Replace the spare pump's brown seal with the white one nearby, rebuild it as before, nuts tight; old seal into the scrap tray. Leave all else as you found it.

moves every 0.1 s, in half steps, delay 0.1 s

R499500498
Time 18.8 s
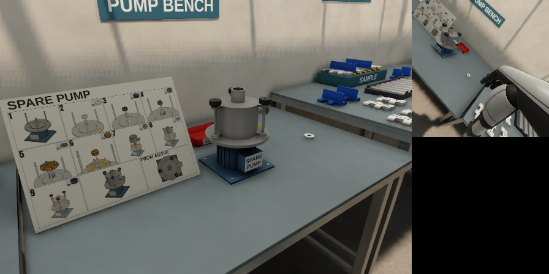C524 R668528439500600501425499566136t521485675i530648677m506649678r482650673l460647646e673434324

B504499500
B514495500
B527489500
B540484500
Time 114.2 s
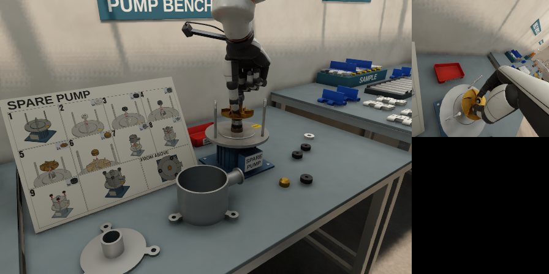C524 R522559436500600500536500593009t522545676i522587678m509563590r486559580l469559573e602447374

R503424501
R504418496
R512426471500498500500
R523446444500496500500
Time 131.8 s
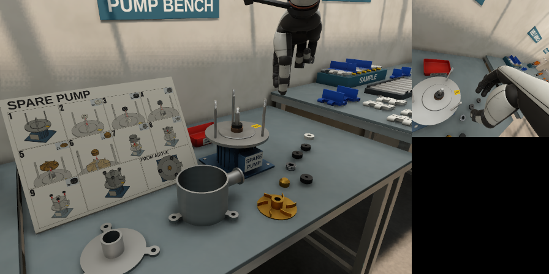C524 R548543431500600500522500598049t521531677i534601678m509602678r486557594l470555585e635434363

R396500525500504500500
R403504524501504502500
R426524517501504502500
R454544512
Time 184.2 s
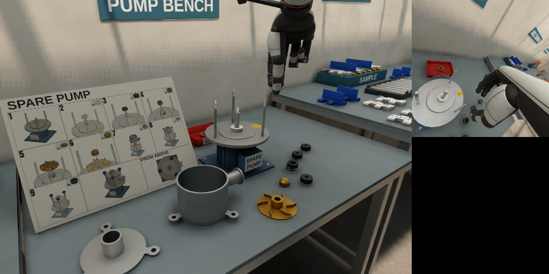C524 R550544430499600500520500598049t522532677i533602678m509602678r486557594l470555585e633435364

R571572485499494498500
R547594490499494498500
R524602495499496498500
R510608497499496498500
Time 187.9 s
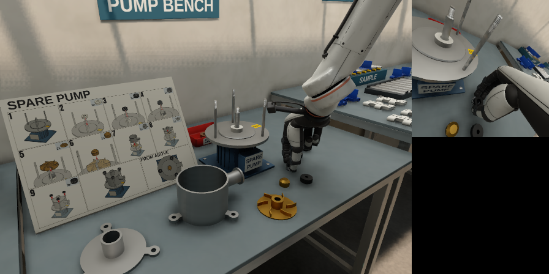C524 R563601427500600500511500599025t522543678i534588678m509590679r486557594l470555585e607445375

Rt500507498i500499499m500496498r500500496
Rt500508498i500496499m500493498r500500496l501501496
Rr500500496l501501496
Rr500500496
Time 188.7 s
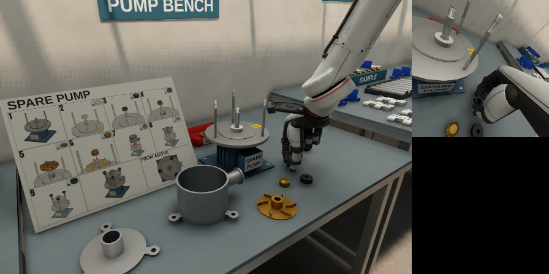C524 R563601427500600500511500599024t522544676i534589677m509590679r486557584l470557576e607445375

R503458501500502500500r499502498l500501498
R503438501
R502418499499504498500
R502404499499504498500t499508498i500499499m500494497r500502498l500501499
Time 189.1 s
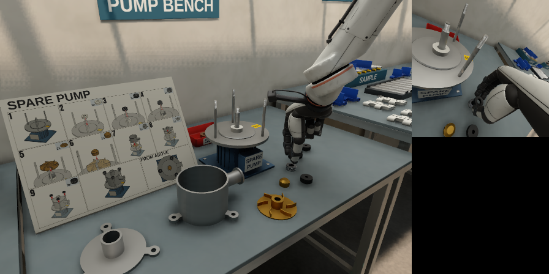C524 R563593427499600500512500599024t522544676i533589677m509590679r486559581l469558573e615441372

R500396500500504500500t499509498i500498500
R503396501500504500500
R501396502499504498500t500509498i500498500
R495398503499504498500m499493498
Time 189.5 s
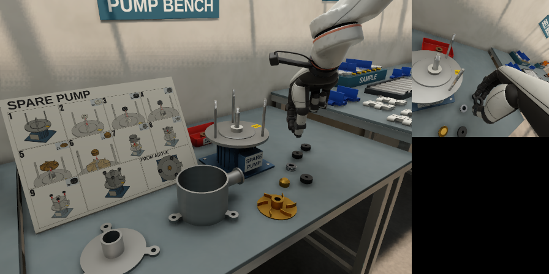C524 R563571427499600501515499599024t522544676i533588678m509590678r486561580l469559572e632435365

R479402506497506499500
R462406510497506499500
R441424516499506498500
R423442521500506500500
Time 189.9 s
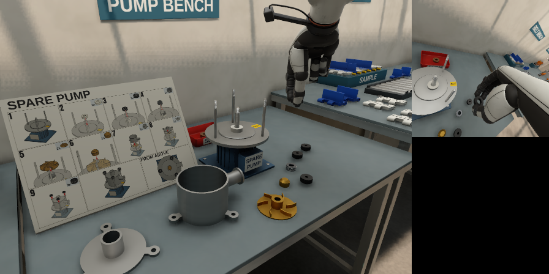C524 R559550427499600500519500598023t522544676i533588678m508590678r486561580l469559572e641433361

R406464522500504500500
R403482524500504500500
R401492525500504500500
R404500523501504502500
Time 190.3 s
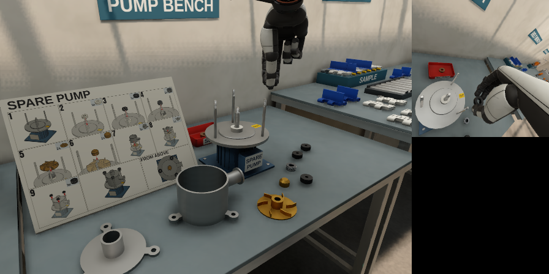C524 R540541432500600500522500597023t522544676i533588678m508590678r486561580l469559572e627436366

R420520520501504502500
R445542514
R474556506
R495556503502500504500
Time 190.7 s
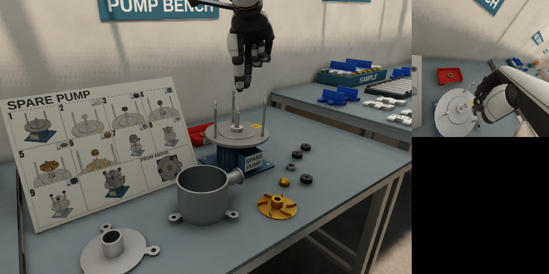C524 R523545436501600499525500597023t522544676i533588678m508590678r486561580l469559572e610443371

R504544500
R504530500
R504514500
Rt499505498i500500499m500495498
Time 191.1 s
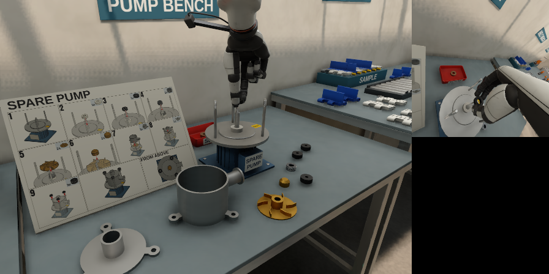C524 R522555436500600500525500597023t522544676i533588678m508590678r486561580l469559572e606445373

hold
Rt499505499
Ri500499500
hold
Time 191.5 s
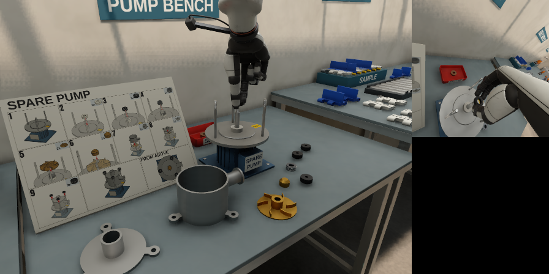C524 R522556436500600500525500597024t521544676i533589677m508590678r486561580l469559572e606445373

hold
R504496498
hold
Rt499507498i500499500
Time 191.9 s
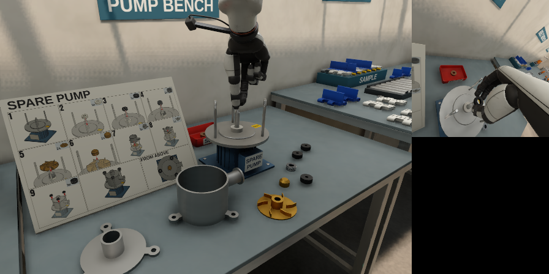C524 R522556436500600500525500597024t521543677i533588677m509589678r486561580l469559572e606445373

hold
hold
R503506501
R501514502
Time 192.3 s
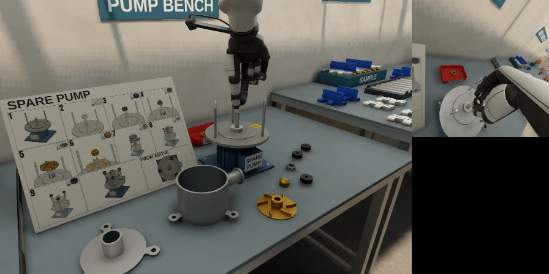C524 R522556436500600500525500597024t521544676i533588677m509590678r486561580l469559572e606445373

R503522501
R503524501
R504526500
R502526499
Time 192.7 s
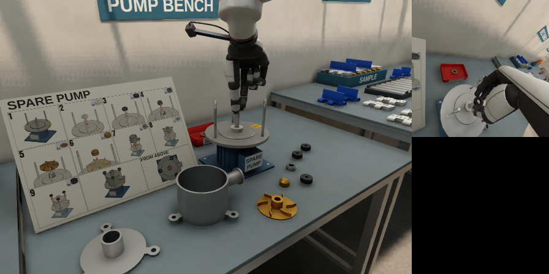C524 R522560436500600500525500597024t521544676i533588677m509590678r486561580l469559572e604446373

R502524499500500500500
R504526500
R504526500
R504526500
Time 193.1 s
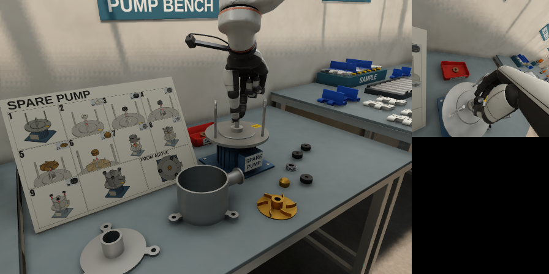C524 R522566436500600500525500597024t521544676i533588677m509590678r486561580l469559572e602448374

R504522498t500507498i499497499m500494498
R504520498t500508498m500493498
R504518500
R504514500
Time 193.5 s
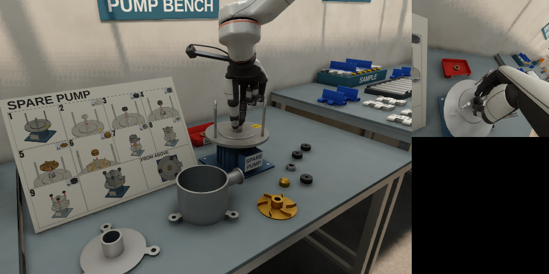C524 R522572436500600500525500597023t522544676i533588677m509590678r486561580l469559572e599449375

hold
hold
Rt499506499m500495499
Rt500502500i500499500m500498500
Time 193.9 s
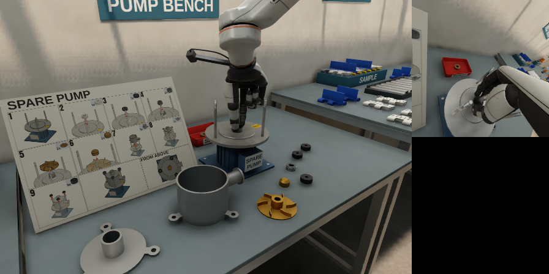C524 R522574436500600500525500597023t522544676i533588677m509589678r486561580l469559572e598450375

Rt500499500i500501500m500501500
Rt500499500i500502500
Rt500498500i500502500m500502500
Rt500498500i500503500m500503500
Rt500494500i500506500m500508500r500499502l500499502
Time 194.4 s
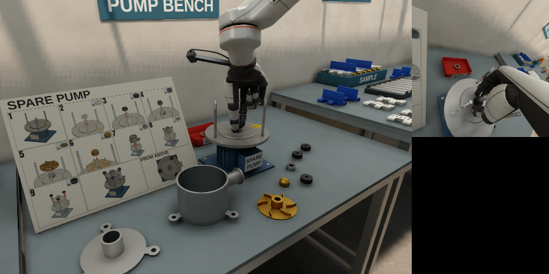C524 R522574436500600500525500597028t522542677i533590677m509591679r486561580l469559572e598450375

Rt500494500i500508500m500508499r500496505
Ri500506501m500505500r500497508l501497507
Rm500501500r500499506l501499504
Rt500499500r500500504l501498507
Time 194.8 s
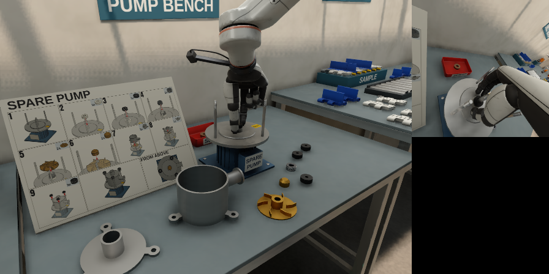C524 R522574436500600500526500597041t522536677i533598678m509599678r486557586l469557577e598450375

Rr500500503l501499506
Rr500500503
Rr500500503
Rr500500503l500500502
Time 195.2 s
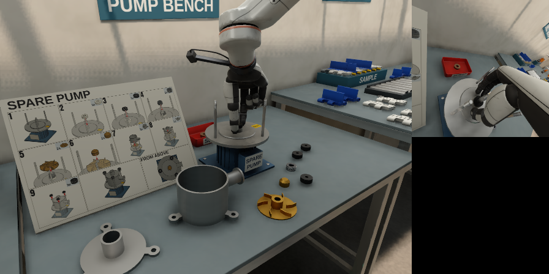C524 R522574436500600500525500597042t522535677i533598678m509599678r486558591l470556584e598450375

Rr500500503
R502488499
R502474499
R503452501
R503432501
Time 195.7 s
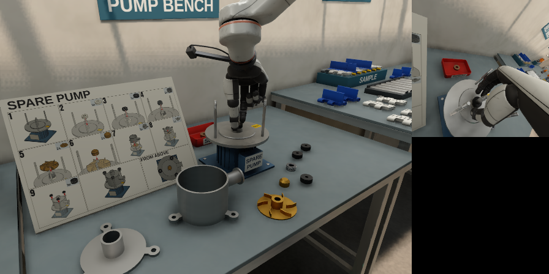C524 R522570436500600500526500597042t522535677i533598678m509599678r486557593l469556585e599449375

R503418501
R503414501
R503412501
R506412499t500498500i500501500m500501500
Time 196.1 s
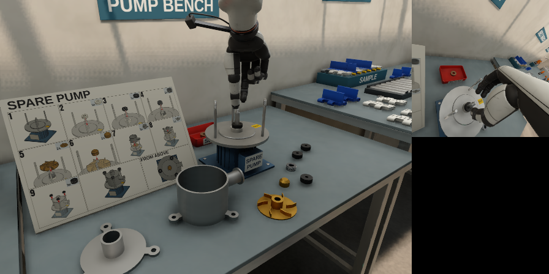C524 R522553436499600500525500597042t522535677i533598678m509599678r486557593l469556585e606444372

R530426494500498500500
R558446487500496500500
R583478483499494498500
R597504480
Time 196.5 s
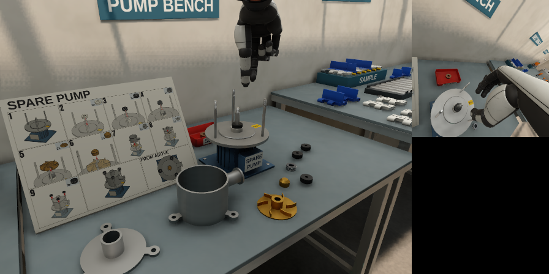C524 R530539434499600500523500597044t522534677i533599678m509599678r486557593l469556585e617439369

R603522478499496498500
R600530477500496500500
R593544480500496500500
R583562483499496498500
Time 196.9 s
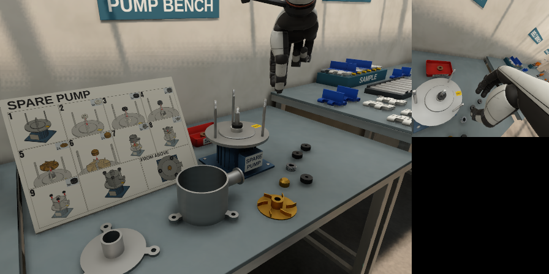C524 R551544430499600500520500598045t522534677i533599678m509599678r486557593l469556585e635434363

R561578487499496498500
R542590490499496498500
R524600495501496497500
R511602499502494499500
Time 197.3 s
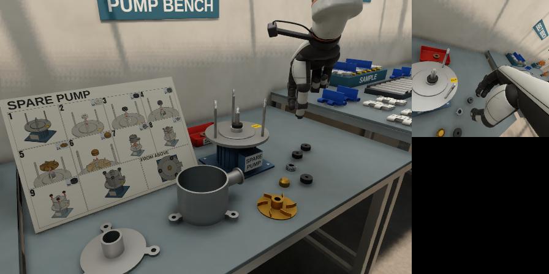C524 R563562427500600500516500599045t522533677i533599678m509599678r486557593l469556585e639434362

R504604500500494500500
R502602499500496500500
R500590500501496502500
R500574500
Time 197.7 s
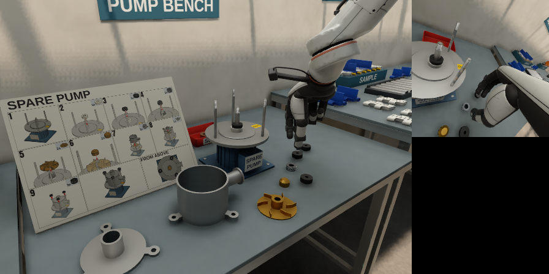C524 R564585427501600500513500599045t522533677i533599678m509599678r486557593l469556585e623437369

R500552500501498502500
R500530500
R502512499
hold
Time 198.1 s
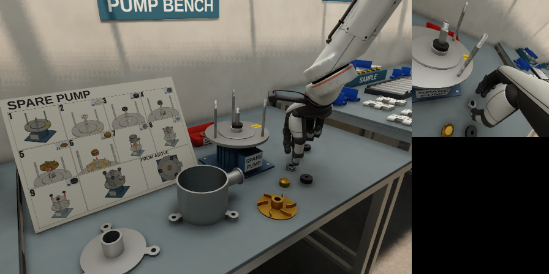C524 R564595427500600500511500599045t522533677i533599678m509599678r486557593l469556585e613441373

R500498500
hold
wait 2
R500506500
R498516501
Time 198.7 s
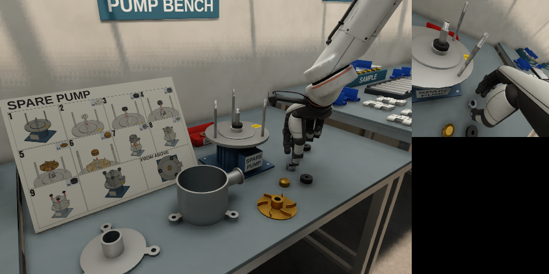C524 R564595427500600500511500599045t522533677i533599678m509599678r486557593l469556585e613442373

R497528499
R497534499
R500532500
R500522500
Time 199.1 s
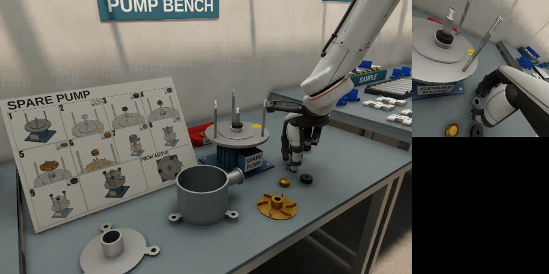C524 R563602427500600500511500599045t522533677i533599678m509599678r486557593l469556585e607445375

hold
hold
Rt500505500i501494500m500493500
Rt500511500i501488500m500488500
Rt500512500i500487500m500487500
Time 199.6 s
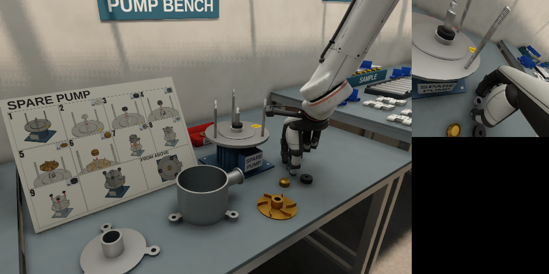C524 R563604427500600500511500599043t521534677i533599678m509598678r486557593l469556585e605446376

Rt500511500i500487500m500488500
R503502501t500511500i500494500m500494500
Rt500501499i500499499m500498499
Rt501508497i499497498m500496497r500500498l501500498
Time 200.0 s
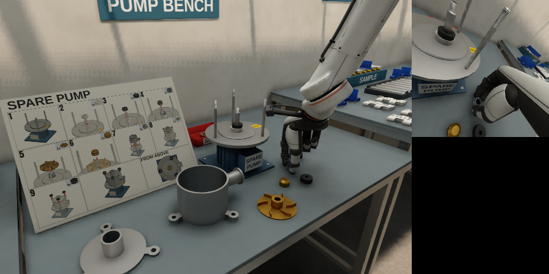C524 R563603427500600500511500599021t521543678i534584679m509585679r486557593l469556585e605446376

Rt501514495i498493497m500492496r500500496l501500496
Rt502519494i498492497m499491496
Rr500500496l501501496
Rt502519495i499492498m499491496r500500496l501501496
